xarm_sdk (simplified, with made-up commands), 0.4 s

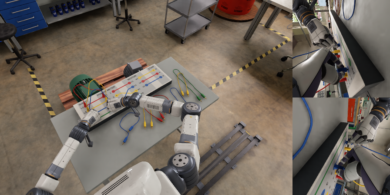R 667 -217 64, 80 -1 -61, 0 100 -1, 0, tips 14 35 124, 16 57 125, 6 45 62, -10 43 56, -22 42 51. L 665 -83 65, 80 -5 -60, 1 100 -7, 0, tips 10 -37 122, 16 -58 126, 7 -45 63, -10 -43 56, -22 -42 51. Base. Camera 15 1 1043, 46 -37 -81, -60 -80 2
right.set_servo_cartesian([667.2, -217.5, 64.1, -178.7, 52.7, -178.9])
right.set_gripper_position(3)
right.move_thumb(13.7, 35.4, 123.5)
right.move_index(16.0, 56.9, 124.7)
right.move_middle(6.5, 44.7, 62.4)
right.move_ring(-10.1, 42.7, 56.1)
right.move_little(-22.0, 42.2, 51.0)
left.set_servo_cartesian([665.0, -83.2, 64.7, -173.2, 52.9, -175.4])
left.set_gripper_position(0)
left.move_thumb(10.3, -37.4, 122.5)
left.move_index(15.7, -58.3, 125.8)
left.move_middle(6.7, -45.1, 62.7)
left.move_ring(-10.1, -43.2, 55.9)
left.move_little(-21.7, -41.5, 50.9)
base.move(0.0, 0.0, 0.0)

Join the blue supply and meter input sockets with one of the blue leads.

right.set_servo_cartesian([669.9, -222.6, 43.7, -177.6, 51.1, -178.1])
right.set_gripper_position(0)
right.move_thumb(19.2, 69.4, 106.5)
right.move_index(23.1, 23.5, 105.6)
right.move_middle(6.4, 44.5, 63.3)
right.move_ring(-10.6, 42.2, 56.6)
right.move_little(-21.6, 42.2, 51.1)
left.set_servo_cartesian([670.8, -78.9, 42.6, -175.5, 51.4, -176.7])
left.move_thumb(19.3, -68.8, 106.9)
left.move_index(23.9, -22.1, 105.5)
left.move_middle(6.6, -45.2, 62.7)
left.move_ring(-10.4, -42.8, 55.6)
left.move_little(-21.3, -41.5, 50.8)
base.move(0.0, -0.2, 0.0)
